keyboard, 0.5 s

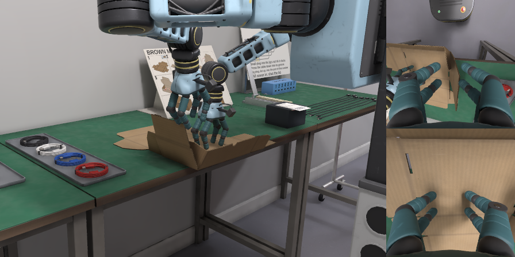R 65 402 1265, -2 100 -2, -71 -3 -70, 50, tips 18 -33 131, 19 33 131, -19 36 131, -19 -35 131. L 1 272 1056, 9 97 21, -70 21 -68, 36, tips 18 26 131, 19 -26 131, -19 -26 131, -19 24 131. Base. Camera 426, 1 27 96, 100 -3 0

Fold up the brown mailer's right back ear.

R> d17 r25 w74 k8 e1 j16 x23 thumb 0 9 0 index 0 -12 -1 middle 0 -13 -2 ring 0 11 -2 L> d39 f48 w73 k11 e1 j3 z34 thumb 0 12 0 index 0 -12 0 middle 0 -12 0 ring 0 13 1
